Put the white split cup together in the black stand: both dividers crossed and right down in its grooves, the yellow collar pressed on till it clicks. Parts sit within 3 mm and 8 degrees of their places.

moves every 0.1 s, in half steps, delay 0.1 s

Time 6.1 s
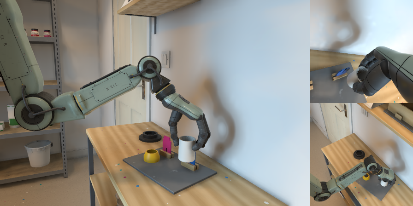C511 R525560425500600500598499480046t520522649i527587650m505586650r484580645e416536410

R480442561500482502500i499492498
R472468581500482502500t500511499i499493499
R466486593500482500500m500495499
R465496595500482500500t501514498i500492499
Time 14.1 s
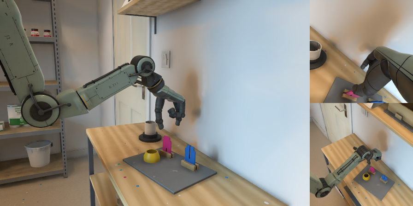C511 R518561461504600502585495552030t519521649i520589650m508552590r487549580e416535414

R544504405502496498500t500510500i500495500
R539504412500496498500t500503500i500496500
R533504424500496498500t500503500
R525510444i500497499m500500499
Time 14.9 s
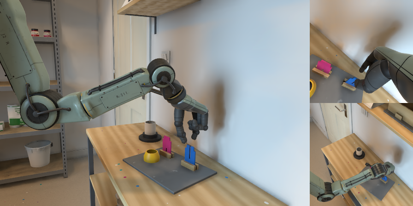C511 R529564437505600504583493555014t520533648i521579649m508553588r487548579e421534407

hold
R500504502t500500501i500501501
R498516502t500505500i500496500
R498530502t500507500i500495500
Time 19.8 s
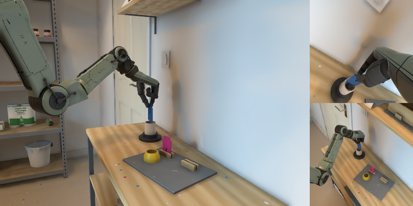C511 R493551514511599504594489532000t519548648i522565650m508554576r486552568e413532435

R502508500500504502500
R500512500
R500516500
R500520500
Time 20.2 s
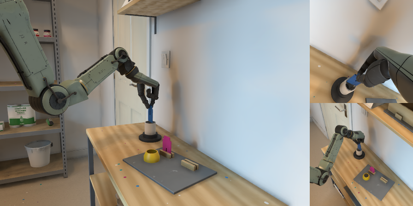C511 R493553514510599504595490530000t519548648i522565650m508554576r486552568e413532434

R500522500
R500532500
R500542500
R500548498
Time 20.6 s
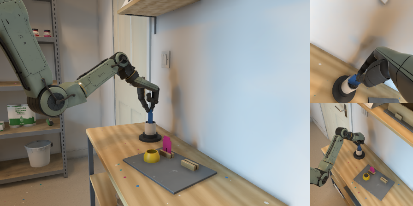C511 R493559514510599503595490531000t519548648i522565650m508554576r486552568e411533433

R500548498
R500538500
R500524500
R500510500
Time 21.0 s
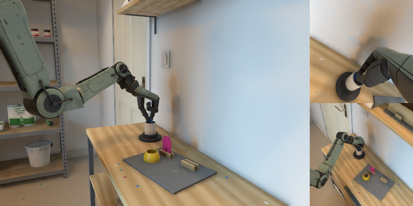C511 R493569514510599504595490531000t519548648i522565650m508554576r486552568e410534431

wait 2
Rt501508497i501492497
Rt500499500i500499500
R500498500i500501500
hold
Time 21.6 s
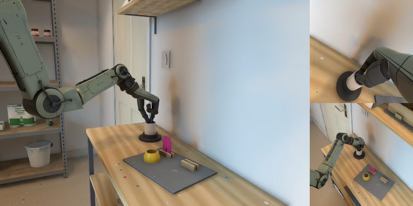C511 R493569514510599504595490531000t519546649i522566650m508554576r486552568e410534431

R500494500t501500500i500501500
R500486500t500499500i500501500
R500472500t500495500i499505500m500500501r500500501
R501466496t500491499i499509499m500501504r500498505
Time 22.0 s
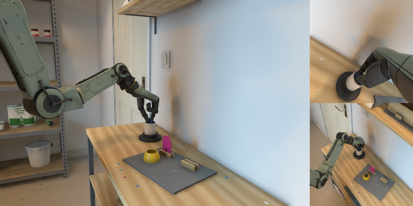C511 R493567514510599504595490531000t519545649i522568650m508554576r486552568e410534431

R507472476498496500500t500489500i498511500m500498508r501497508
R517484452498492500500t500490500i499510500m500499505r501497508
R523494426498490502500m500499507r500499506
R530498406500486502500m500500506r500500504
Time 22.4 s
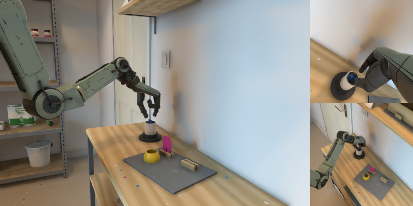C511 R495562506509600503593490535014t519533648i520580650m508553583r487548576e410535426

R532498397500484502500m500499505
R532498397498486502500m500500502
R532500399498486502500m500500501
R532504399498486500500
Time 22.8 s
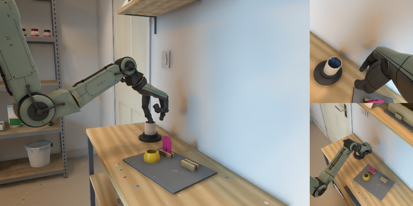C511 R502561484507600504589492545016t519532648i520582650m508552589r487549579e407537416

R532504408498486500500
R526506419498488502500
R518510439498492502500
R512512461498496500500
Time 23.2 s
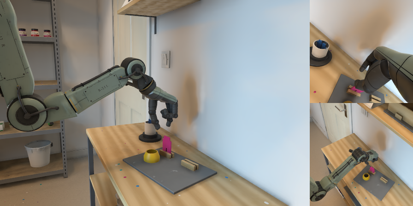C511 R508562465506600504584493554016t519531648i520582650m508552589r487549579e407537411

R506508480
hold
hold
hold
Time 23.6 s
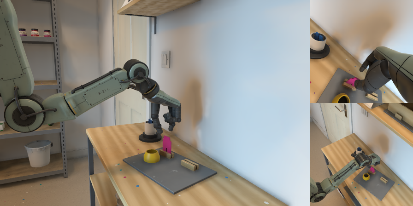C511 R509564461506600504583493555016t519531648i520582650m508552589r487549579e407538411

R502516502t500503500i500497500
R500530502t500504500i500495500
R498534500
R500526500t500503500i500495500
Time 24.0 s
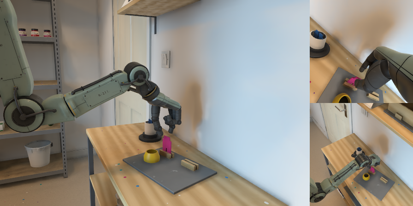C511 R509569461506600504583493555011t519535648i520577650m508552589r487549579e406538410

R500516498t500503500i500495500
Rt500503500i501495500
Rt500503500i501495500
Rt500503500i501495500
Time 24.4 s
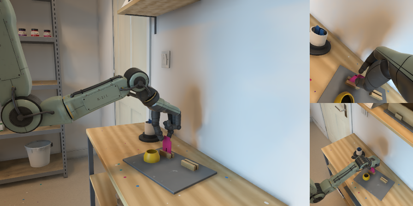C511 R509571461506600504583493555005t519538648i521572650m508552589r487549579e405538410

Rt500503500i500495500
Rt500504500i500495500
Rt500504500i501495500
Rt500504500i501495500
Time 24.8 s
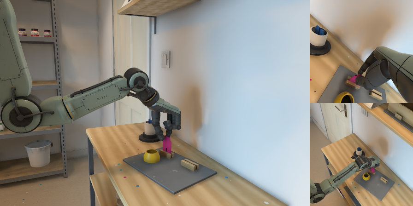C511 R509571461506600504583493555000t520542648i522566651m508552589r487549579e405538410

Rt500504500
R500498500t500501500i500496499
R500492500t500507497i501491496m500500498r500500498
R500482502t501513495i502485494m500500496r500500496
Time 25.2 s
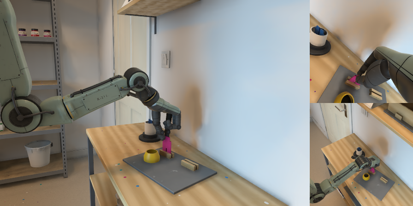C511 R509571461506600504583493555000t520543649i522563651m508552589r487549579e405538410

R500468502t502516494i503485493
R500460500i503485494m500500496r500500497
R500472500m500500496r500500497
Rm500500496r500500497
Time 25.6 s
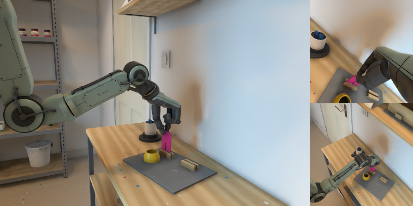C511 R509564461506600504583493555000t520545648i523562650m508553584r487549575e407537411

Rm500500496r500501497
R500500500m500500496r500501497
R500496500500498500500
R498476502500486500500m500501497r500501497
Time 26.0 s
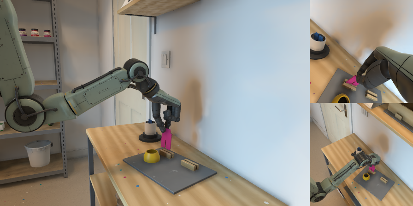C511 R509563461506600504583493555000t520545648i524562650m508553579r487550571e408537411

R497456507502476498500
R495448515502470498500
R491450526500466500500r500501499
R489454537500466500500
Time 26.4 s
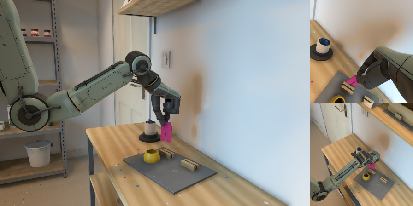C511 R508553464506600505569492572000t520545648i524562650m508554576r487551568e414536412

R485464546502466500500
R480472551502466500500
R479480555502466500500
R481486557502466500500
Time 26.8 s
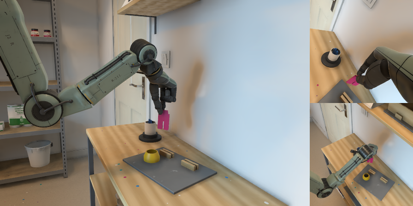C511 R505547474506600507551491586000t520545648i524562650m508554576r487551568e420534416

R481490557502466500500
R479496557502466500500
R480500559502466500500t503514495
R479500557502466498500
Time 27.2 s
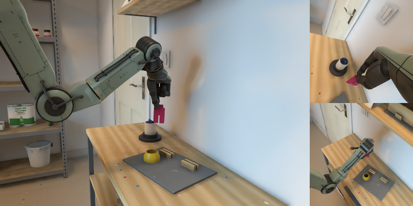C511 R500545487505599509527490596000t520545648i524562650m508554576r487551568e426531421

R479500557502466498500
R479500557502466500500
R479502557502466500500
R481504557502466500500
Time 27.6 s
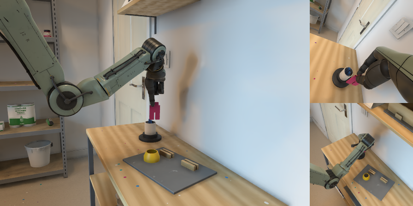C511 R496545500503599511500489599000t520545648i524562650m508554576r487551568e431528427

R482504553502470500500
R486508542502478500500
R489510527502488498500
R495506513
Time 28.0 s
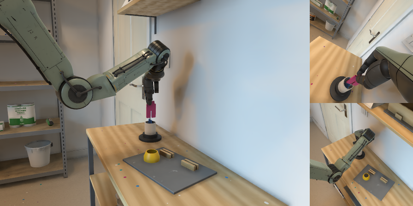C511 R492547511502599512480489597000t520545648i524562650m508554576r487551568e434525433

R498502502
hold
hold
R500504498502500502500
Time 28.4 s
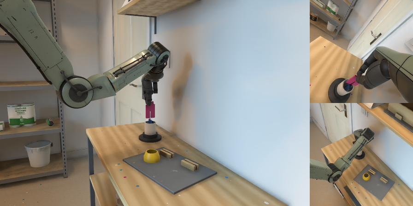C511 R492547512502599512479488597000t520545648i524562650m508554576r487551568e434525433

R502508498t504514495
R502512498
R500514500
R500518500
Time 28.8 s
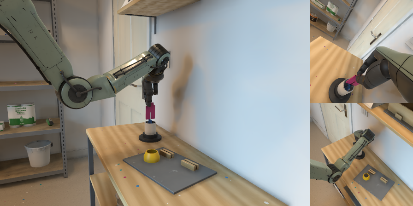C511 R492550511501599513479487597000t520545648i524562650m508554576r487551568e434526432

R500522500
R500530500
R500538500
R500544500
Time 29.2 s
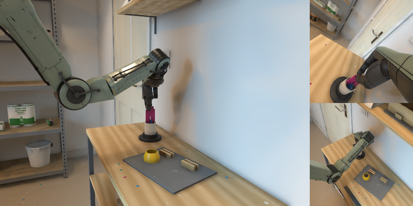C511 R492555511501599513479487597000t520545648i524562650m508554576r487551568e432526431

R500548500
R500544500
R500538500
R500530498
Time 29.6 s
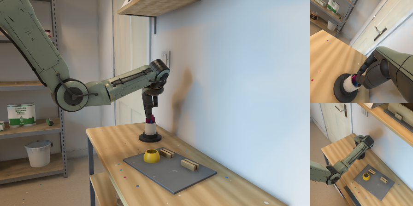C511 R492566511501599513479487597000t520545648i524562650m508554576r487551568e431527430

R500520500
hold
hold
hold
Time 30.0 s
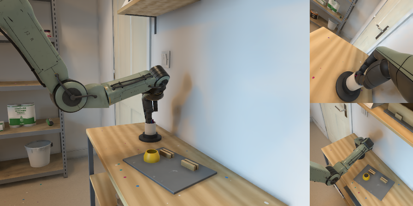C511 R492569511502599513479487597000t520545648i524562650m508554576r487551568e430528430

Rt502507498i500492497
R500498498t500501500i500499500
Rt500499500i500501500
R500498500
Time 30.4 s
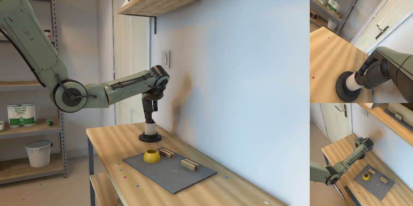C511 R492569511502599513479487597000t520544648i523564651m508554576r487551568e430528430

R500494500t500499500i500501500
R500486500i500501500
R500472500t501495500i500505500m500500501r500500501
R500464498t500490500i498512499m500499506r500498505
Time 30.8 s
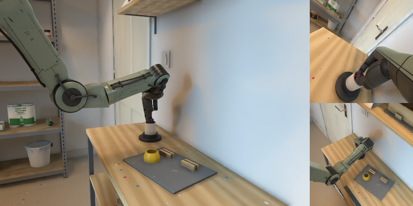C511 R492567511502599513480487597000t520543648i523565650m508554576r487551568e431528430

R500464482t500488501i498514500m500498509r500499506
R503470467t499490501i497511500m500499509r500499507
R503482475t500495500m500499504r500499506
Rt500499500i499502500m500500503r500498505
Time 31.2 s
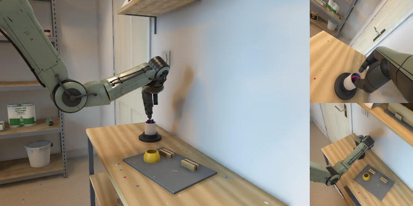C511 R492559507502599514480487597016t519530649i521580650m508552586r487550575e431528428

Rt500501500m499500503r500499503
hold
Rm500501502r500500501
R500500498m500501501
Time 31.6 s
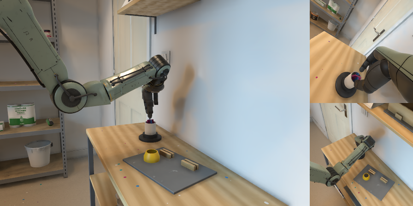C511 R492559507502599513480487597017t520531649i520581650m508552589r487548579e431528428

hold
R500500498
hold
hold
hold
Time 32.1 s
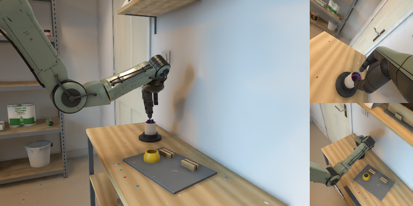C511 R492559506502599513480487597017t520531649i520581650m508552590r487548580e431528428

Rt500496501i500507501m500500505
Rt499483502i502518502m499506526
Rt500471502i505533501m497533551
Rt501467499i508531499m498557551
Rt501473496i507523497m499564529
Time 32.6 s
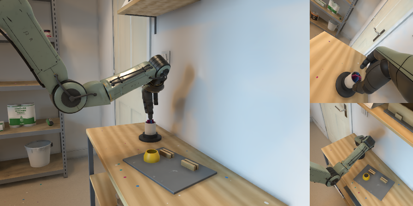C511 R492559506502599513480487597077t519502651i525614652m505583642r487548580e431528428

Ri505512497m503537507
Rm503519500
hold
hold
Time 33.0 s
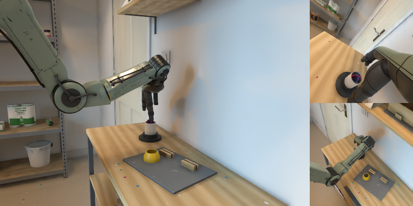C511 R492559506502599513479487597115t520488647i530623650m508623650r487548580e431528428

Ri501503499
hold
hold
R501504477498504500500t500505502i501500500m500499500
R504508452498506500500i500497500m500496500
